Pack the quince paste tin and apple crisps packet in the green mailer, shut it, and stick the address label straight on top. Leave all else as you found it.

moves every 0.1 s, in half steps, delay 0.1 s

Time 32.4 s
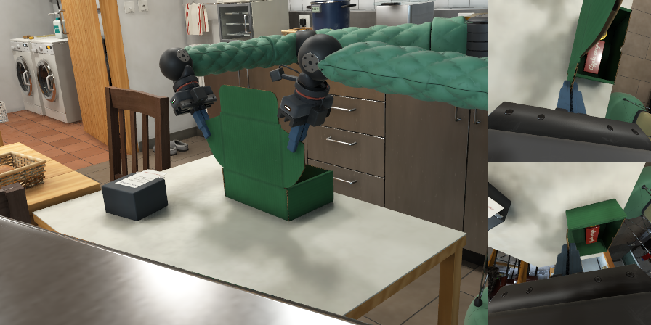C519 R473594583536582456576501564002e551553689 L522588525474592530576501564002e645552445

hold
hold
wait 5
R504494501
hold
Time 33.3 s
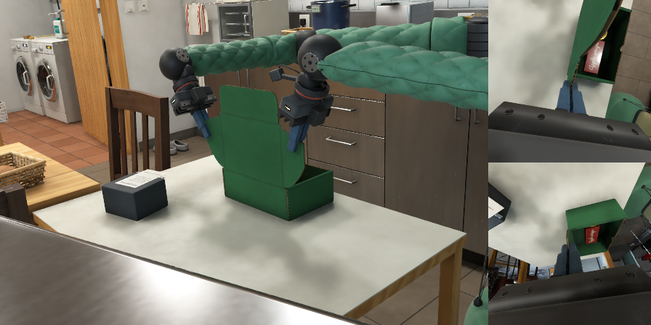C519 R473594583536582456576501564002e551552689 L522588525474592530576501564002e645552445

hold
hold
R509496502500516500500 L507498500500486500500
R515496506501534498500 L509500504500470500500
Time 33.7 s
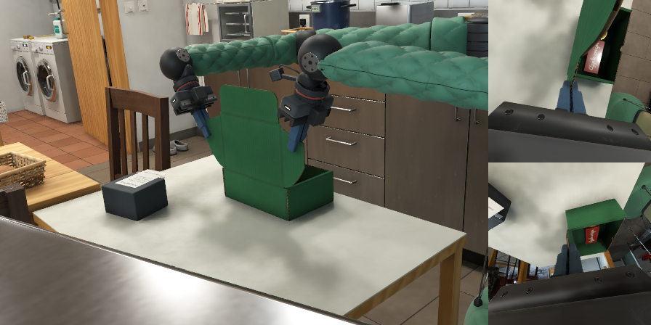C519 R473594583535582455579501562002e552553691 L522588525473592529574501567002e645552444

R523496512500546500500 L513498510500456500500
R525496514500552500500e527500560 L515498514500448500500
R527496510498558499500e530496563 L512498517500440500500
R531496508501564498500e533494562 L511498518500436500500
